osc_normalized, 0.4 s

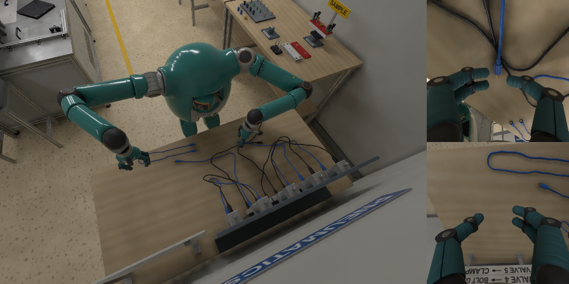R 345 -421 176, 1 0 -100, 0 100 0, 50, tips 0 -34 146, 12 33 147, -12 33 147. L 347 107 31, -8 -12 -99, 82 -58 0, 26, tips 0 22 129, 12 -21 130, -12 -21 130. Base. Camera 750 -252 974, -42 20 -88, 40 92 2

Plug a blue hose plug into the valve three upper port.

[0.000, 0.000, 0.000, 0.000, 0.000, 0.000, 0.20, 0.000, 0.000, 0.000, 0.000, 0.000, 0.000, 0.000, 0.000, 0.000, -0.054, 0.042, -0.003, 0.071, -0.048, 0.007, 0.28, 0.000, 0.072, 0.016, 0.000, -0.078, 0.028, 0.000, -0.078, 0.025, 0.000, 0.000, 0.000]
